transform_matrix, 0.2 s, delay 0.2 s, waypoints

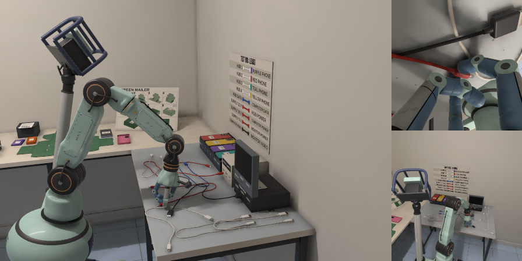R 340 -134 1, -23 -7 -97, -92 -29 24, 19, tips 0 28 102, 12 3 134, -12 3 134. Base. Camera 171 -1407 710, 22 93 -30, 97 -24 -2
matrix: 0.303 -0.924 -0.232 0.340 -0.953 -0.294 -0.071 -0.134 -0.003 0.242 -0.970 0.001; gripper: 0.019; thumb: 0.000 0.028 0.102; index: 0.012 0.003 0.134; middle: -0.012 0.003 0.134
base: 0.000 0.000 0.000

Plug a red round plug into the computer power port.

matrix: 0.303 -0.924 -0.232 0.340 -0.953 -0.294 -0.070 -0.134 -0.003 0.242 -0.970 -0.001; gripper: 0.005; thumb: 0.000 0.028 0.101; index: 0.001 0.001 0.128; middle: -0.001 0.001 0.127
